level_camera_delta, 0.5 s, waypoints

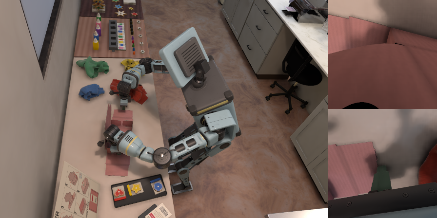R -97 1370 1168, 0 100 1, -9 -1 100, 0. L -89 1366 809, 18 98 0, -3 0 100, 3. Base. Camera 1382, 10 75 65, 99 -13 0

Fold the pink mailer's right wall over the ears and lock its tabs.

R500498492494500530500 L500511500500500499497 B500500500
